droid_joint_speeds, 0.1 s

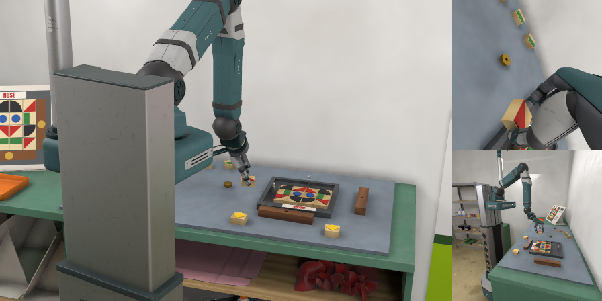R joints -3 53 126 -41 -34, 529 20 94, 19 -33 -93, 87 49 0, 22, tips 16 22 124, 15 72 125, 6 45 63. Torso joints 810. Base. Camera -1081 -833 821, 82 47 -33, 51 -86 2

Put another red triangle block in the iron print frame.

[0.37, 0.13, -0.73, 0.61, 0.00, 0.93, 0.000, 0.000, 0.000, 0.000, 0.000, 0.000, 0.000, 0.000, 0.000, 0.000, 0.000, 0.000, 0.00]
